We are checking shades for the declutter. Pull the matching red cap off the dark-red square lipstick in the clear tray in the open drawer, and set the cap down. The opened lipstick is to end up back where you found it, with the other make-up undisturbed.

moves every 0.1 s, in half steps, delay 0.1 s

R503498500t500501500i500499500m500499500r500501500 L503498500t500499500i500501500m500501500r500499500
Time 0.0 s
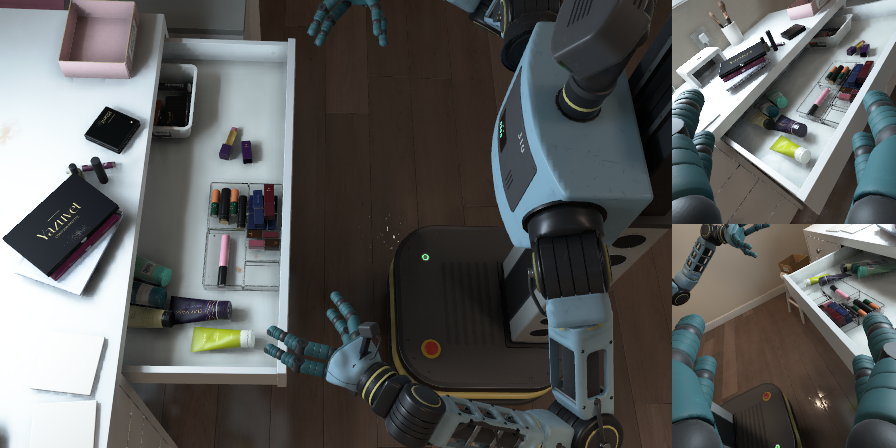C563 R522768481480522405410535527112t519434631i519566631m481566631r481434631e601786516 L504768339431525568571540557112t519566631i519434631m481434631r481566631e612784302

R498502493504502498500t500512500i500488500m500488500r500512500 L498502506501502498500t500488500i500512500m500512500r500488500
R490504483508504493500 L492506517502506497500t500488500i500512500m500512500r500488500
R479512462517510488500t500511499i500489499m500489499r500511499 L480512540505514494500t500489500i500511500m500511500r500489500
R465518439527516480500t500500499i500499500m500499500r500501500 L468520563506524489500t500489500i500511500m500511500r500489500
R453526423535522473500t500510501i500486501m500486501r500514501 L458526583508532486500t500489500i500511500m500511500r500489500
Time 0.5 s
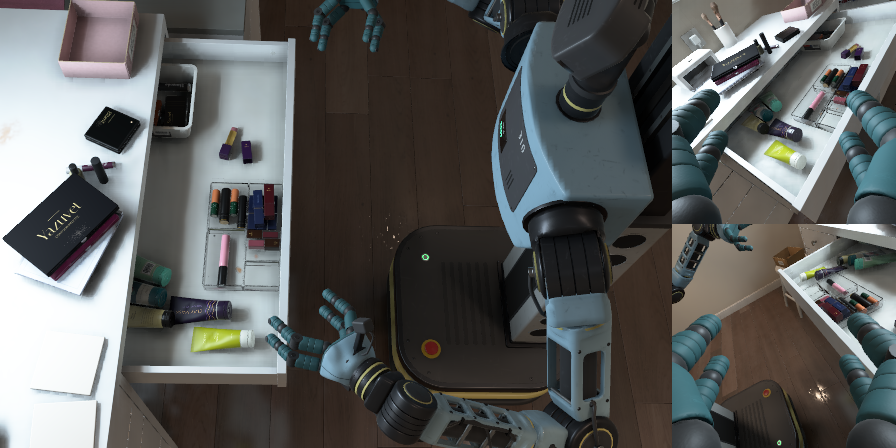C563 R519770476478531408414539534090t519447631i519554631m481554631r481446631e600784518 L501770344437526573576537553087t519551631i519448631m481448631r481552631e607784300

R445530409540526470500t500503500i500496500m500496500r500504500 L452532594508536483500t500489500i500511500m500511500r500489500
R442530404543530469500t500511501i500485501m500485501r500515501 L449532599509538482500t500489500i500511500m500511500r500489500
R441530401541532471500t500499499i500502499m500502499r500498499 L448534601509538482500t500489500i500511500m500511500r500489500
R442530404542536474500e400452513 L448532601509536482500t500489500i500511500m500511500r500489500
R442532404541538475500e382476482 L449532602506536482500t500488500i500512500m500512500r500488500
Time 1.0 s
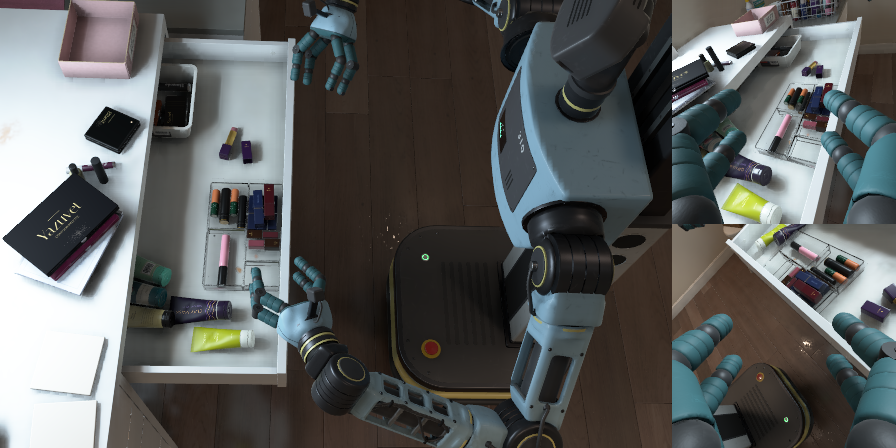C563 R506778456472562427433542561078t519452631i519546632m481546632r481454632e586773525 L490777365463527589592523532053t519533631i519464632m481464632r481536632e583783301

R442532404541540475500t500498500e368498449 L456530599506534482500t500495500i500511500m500511500r500489500
R441530401541540478500 L465526594505532484500t500495500i500505500m500505500r500495500
R441530401542540481500 L478522586504530485500t500498499i500502499m500502499r500498499
R441530401542542484500 L490518577504526488500t500493498i500507498m500507498r500493498
R444536404541542485500 L497516568503522490500t500499500i500502500m500502500r500498500
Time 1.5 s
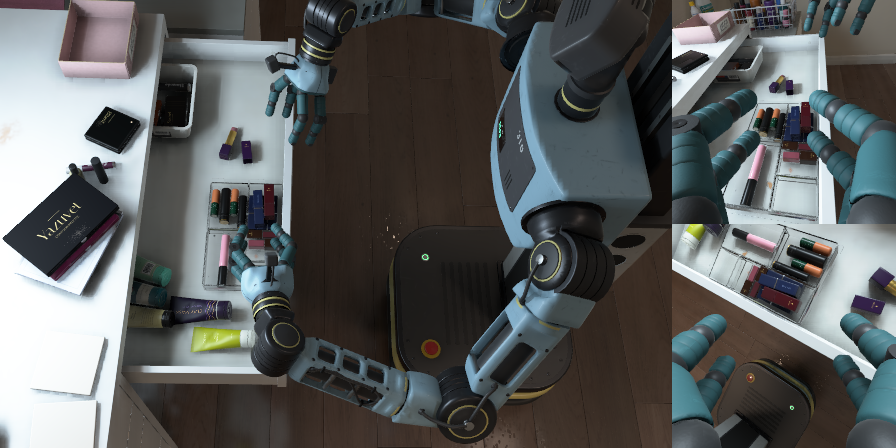C563 R493786437469585457461529587083t519450631i519549631m481549631r481451631e558773510 L483783384488527596599511510035t519524631i519474631m481474631r481526631e563784314

R450544410540542487500 L500514560502518491500i500501500m500501500r500499500
R457552421538540489500 L501512548500514493500
R463558433536536492500 L501506533501510496500
R472554447531530495500 L501502518
R479542462524524498500
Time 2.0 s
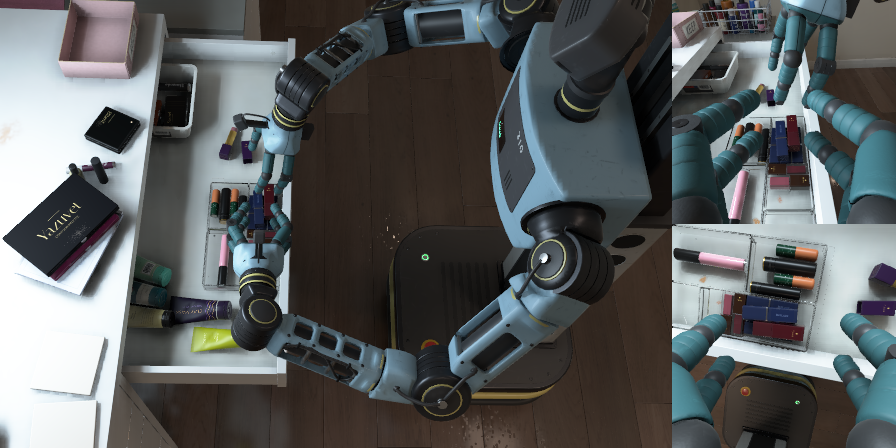C563 R483797422470595490488507599083t519450631i519549631m481549631r481451631e542771486 L483785393499526597600506500034t519525631i519475631m481475631r481525631e557784321

R488526476516516499500
hold
hold
hold
hold
hold
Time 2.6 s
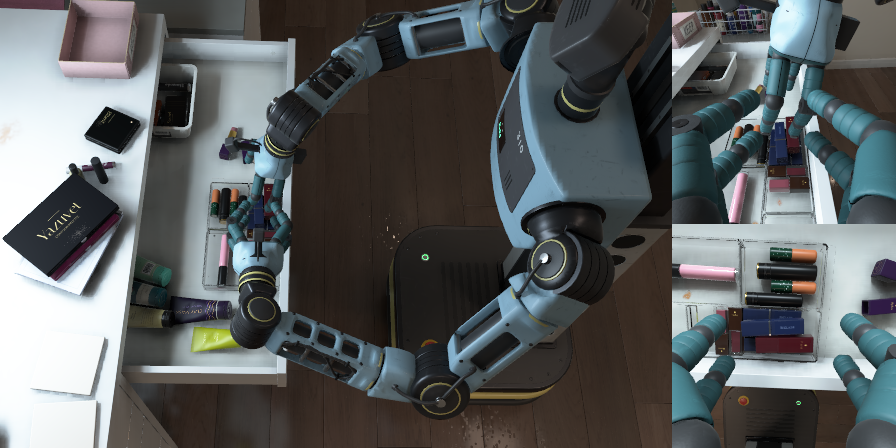C563 R481801419470596499495500600083t519450631i519549631m481549631r481451631e540770480 L483785394499526597600506500034t519525631i519475631m481475631r481525631e557784321

hold
R503498502 L504498501
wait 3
R502500501
R502506501
R500516500
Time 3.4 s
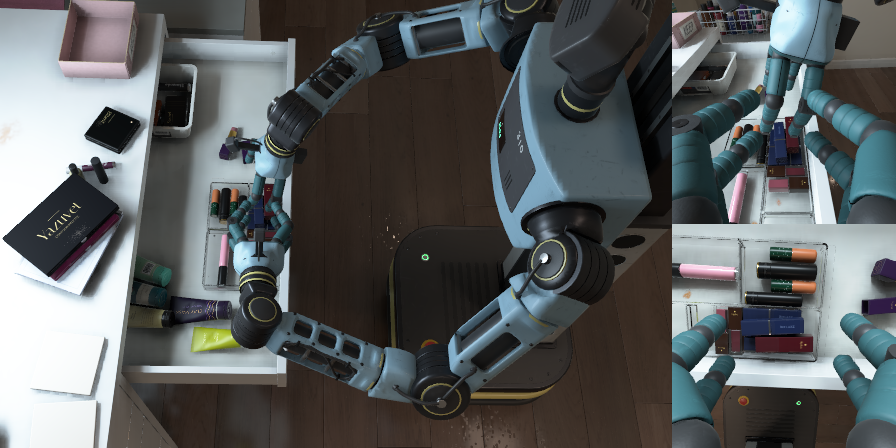C563 R482801419470595499495500600083t519450631i519549631m481549631r481451631e540770480 L484785394499526597600506500034t519525631i519475631m481475631r481525631e557784321

R500532500
R500544500500500497500
R500554500
R499558502
R500550500
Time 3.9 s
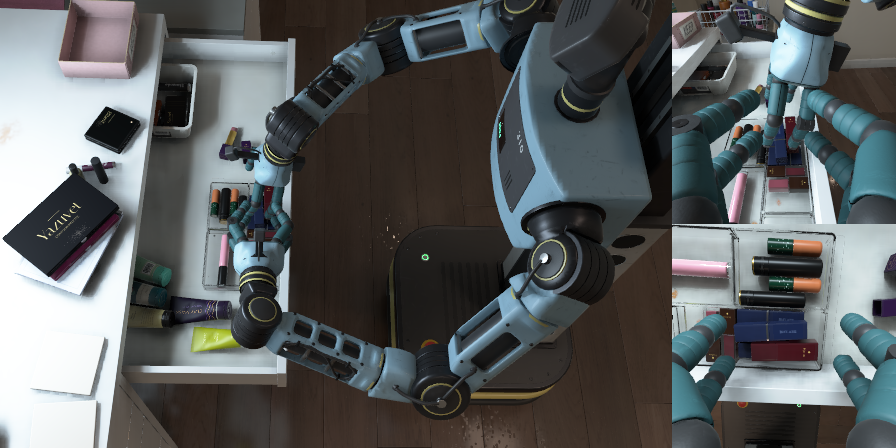C563 R481810419472596499495500600083t519450631i519549631m481549631r481451631e542774479 L484785394499526597600506500034t519525631i519475631m481475631r481525631e557784321

R502542501
R502526501
R502516501
hold
hold
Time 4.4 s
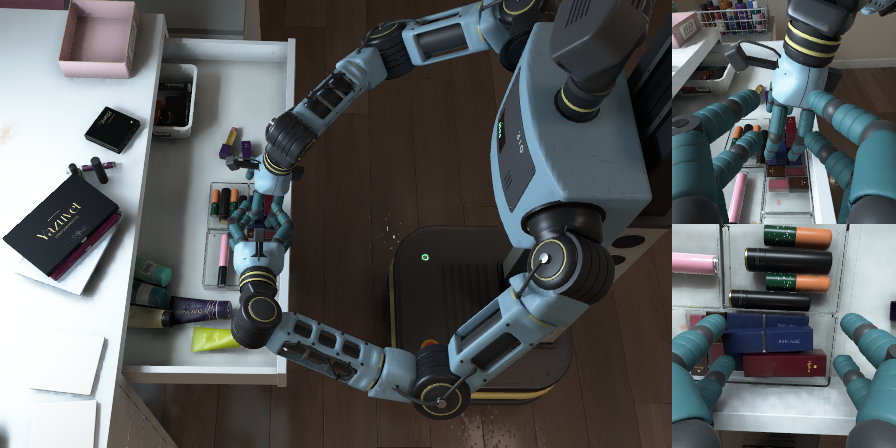C563 R481816419472596499495500600083t519450631i519549631m481549631r481451631e543776479 L484785394499526597600506500034t519525631i519475631m481475631r481525631e557784321

hold
R502500501
Re498494503
hold
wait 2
Rt500505500i500495500m500495500r500505500
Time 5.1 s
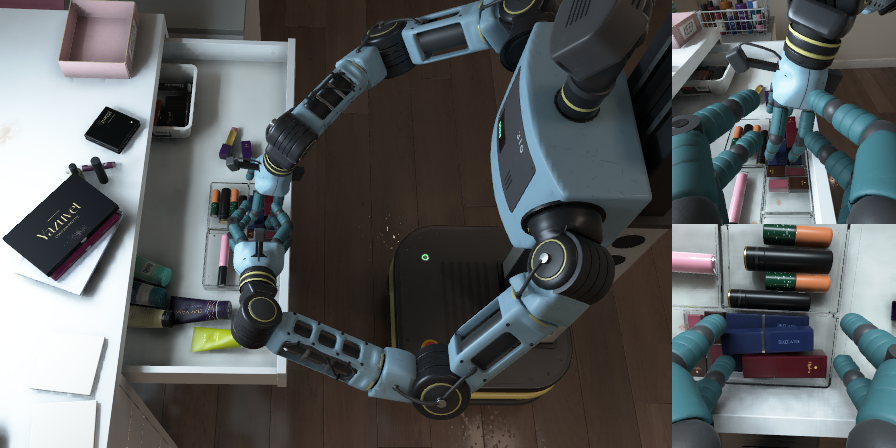C563 R481817419472596499495500600083t519450631i519549631m481549631r481451631e543775480 L484785394499526597600506500034t519525631i519475631m481475631r481525631e558784321

hold
Rt500505500i500495500m500495500r500505500
Rt500505500i500495500m500495500r500505500
Rt500501500i500499500m500499500r500501500
Rt500508500i500489500m500489500r500511500
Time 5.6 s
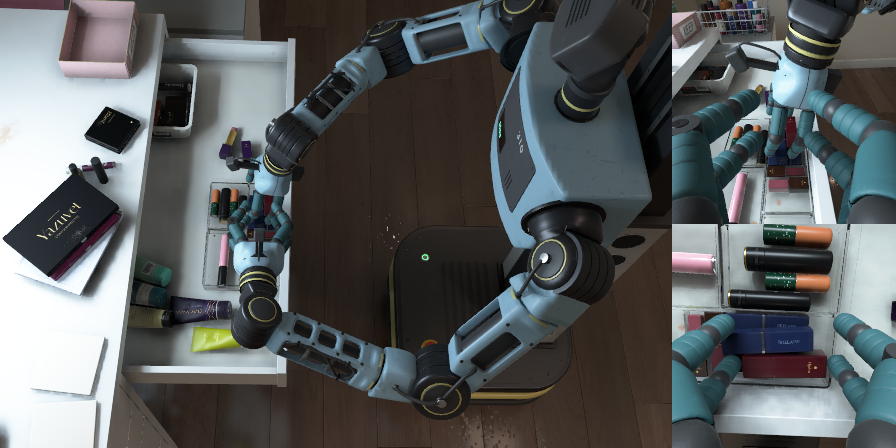C563 R481817419472596499495500600070t519457631i519543631m481543631r481457631e543775480 L484785394499526597600506500034t519525631i519475631m481475631r481525631e558784321

Rt500502500i500497500m500497500r500503500
Rt500507500i500490500m500490500r500510500
R503496500t500499500i500502500m500499500r500501500
R503492500m500498500
R502480501t500497500r500502500
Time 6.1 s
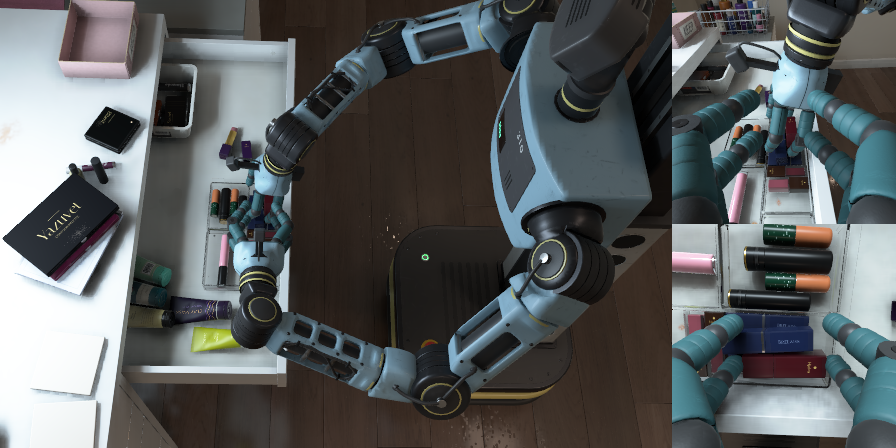C563 R481816419472596499495500600061t519461631i519538631m481542631r481458631e543775480 L484785394499526597600506500034t519525631i519475631m481475631r481525631e558784321

R502462501
R502442501499500502500
R503428500496500502500
R502424497489500502500m500497500r500503500
R500428493480500503500r500504500
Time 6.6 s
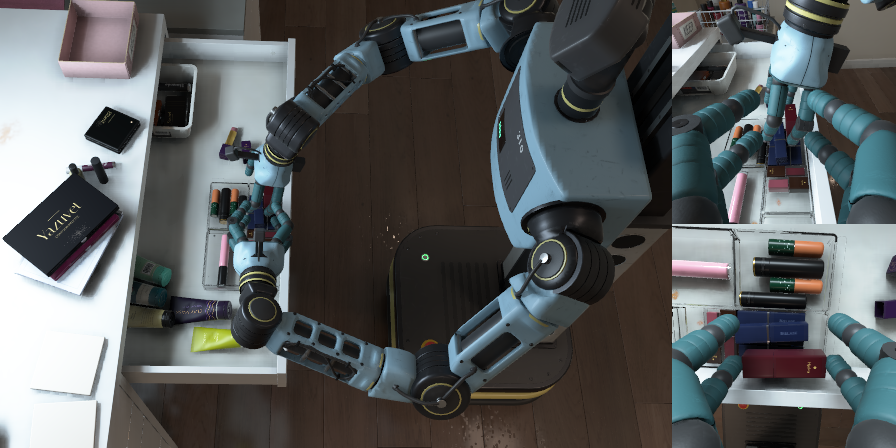C563 R481805419471596496495502600064t519460631i519540631m481542631r481458631e541772480 L484785394499526597600506500034t519525631i519475631m481475631r481525631e558784321

R499438492473502503500m500496499r500504499
R498448489466502502500e506502522
R498454489463504503500r500504499
R498456489460504503500m500496500
R498456489460504503500m500495500r500505500
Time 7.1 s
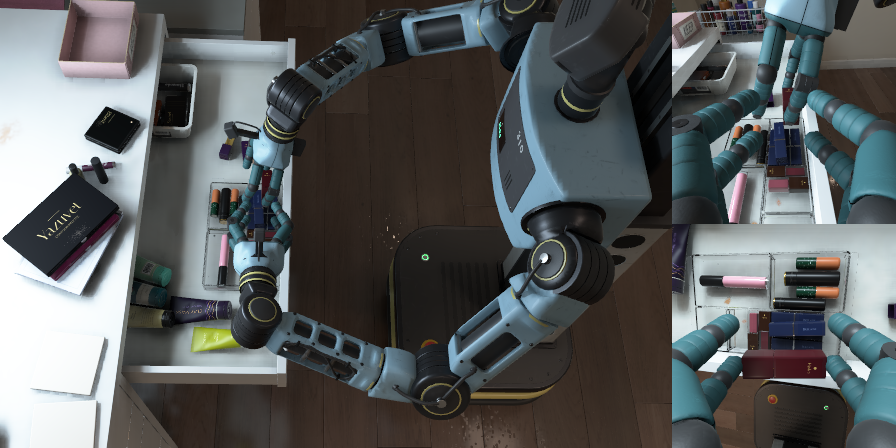C563 R480794416468592475497525597064t519460631i519540631m481542631r481459630e543773484 L484785394499526597600506500034t519525631i519475631m481475631r481525631e557784321

R498456486459502502500
R498456486460502500500
R498458486462502501500r500505501
R500464490467500501500
R500474493474500501500m500494501r500506501
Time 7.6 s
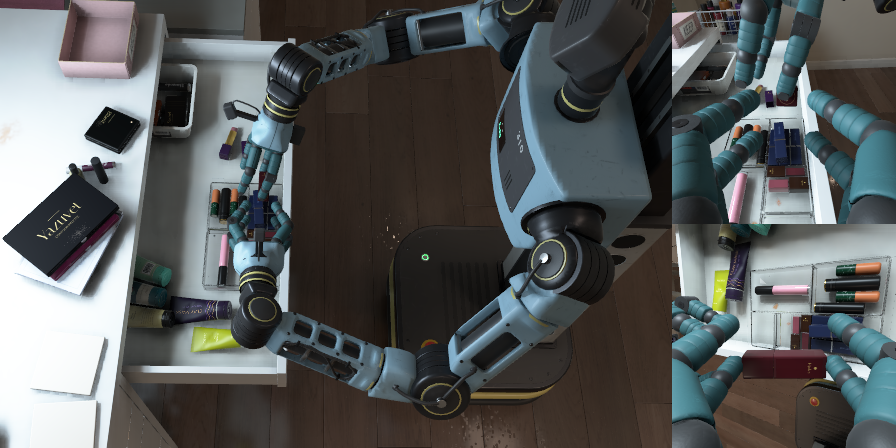C563 R480785413467581451498551586064t519460631i519540631m481542631r481459631e546776487 L484785394499526597600506500034t519525631i519475631m481475631r481525631e557784321

R501484496483500500500
Rr500506500
R501496498m500493500
hold
hold
hold
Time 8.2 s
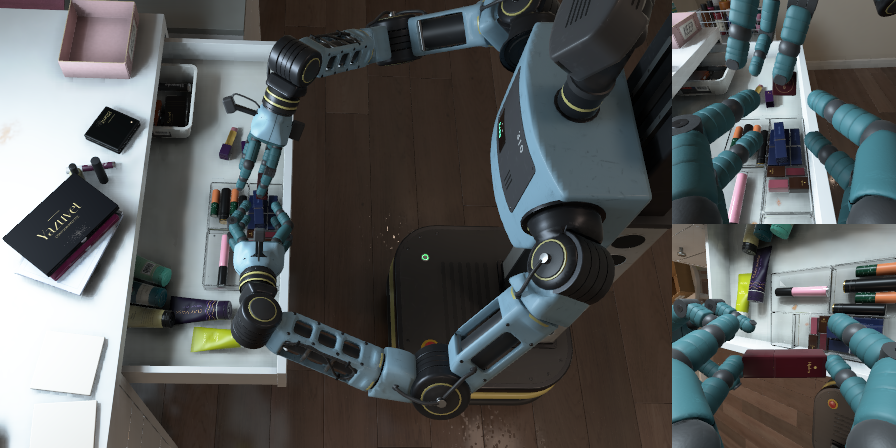C563 R480783412467577445498557582064t519460631i519540631m481541631r481459631e547777487 L484785394499526597600506500034t519525631i519475631m481475631r481525631e557784321

Rm500493499r500506499 L501500506
Rm500492499 L500502513
Rr500507499 L501504526
L502506534
L503508537
L502508534
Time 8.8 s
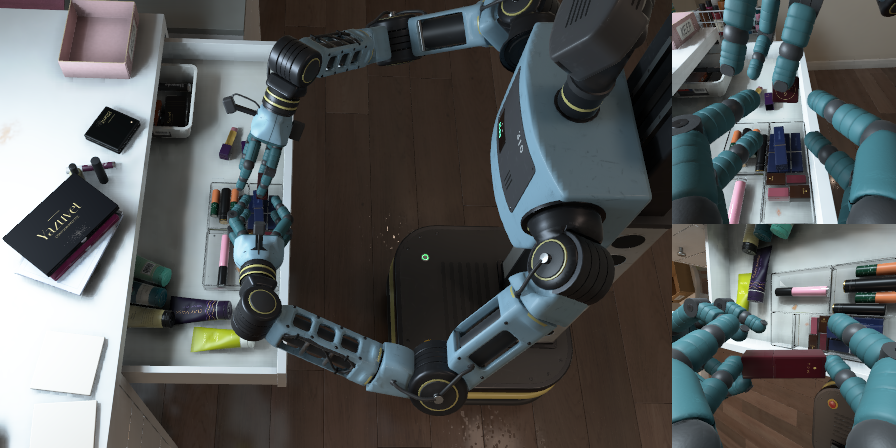C563 R480783412467577445498557582064t519460631i519540631m481541631r481459631e547777487 L484786399499526597600506500034t519525631i519475631m481475631r481525631e557785323

Rr500508500 L501506526
Rm500492500 L501504518t500494500i500506500m500506500r500494500
Lt500497499i500504499m500504499r500496499
Lt500488496i500517495m500517495r500483495
Lt500495500i500504500m500504500r500496500
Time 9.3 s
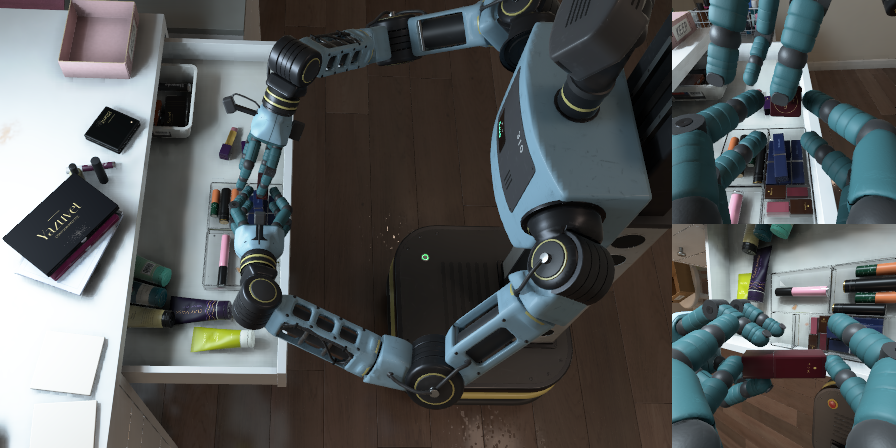C563 R480783412467577445498557582064t519460631i519540631m481541631r481459631e547777487 L483787402499526597600506500022t519519630i519481630m481481630r481519630e556785325

Rr500508500 Li500502501m500502501r500498501
Rr500509500 Lt500504502i500495502m500500503r500500503
Rm500491500 L502498501t500496499i500506499m500505499r500495499
Lt500485494i500521491m500521491r500479491
Lt500475488i500535481m500532481r500468481
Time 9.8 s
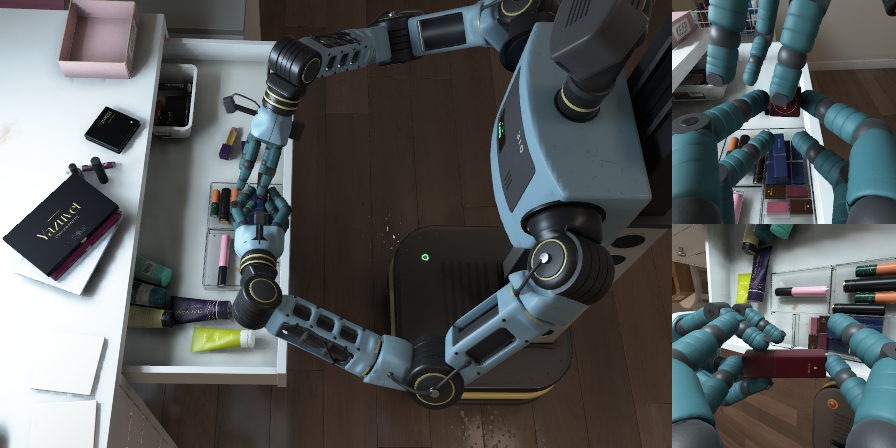C563 R480783412467577445498557582064t519460631i519540631m481541631r481459631e547777487 L483787402499526597600506500015t519516631i519485630m481490629r481510629e556785325

Lt500479490i500530484m500524486r500476486
Rt500494500i500506500m500497500r500503500 Lt500481492i500526487m500517491r500483491
Ri500507500m500498500r500502500 Lt500483493i500524488m500514492r500486492
Rt500495500m500499501r500501501 Lt500485494i500522490m500512494r500488494
Rm500500501r500500501 Lt500486495i500520491m500511495r500489495
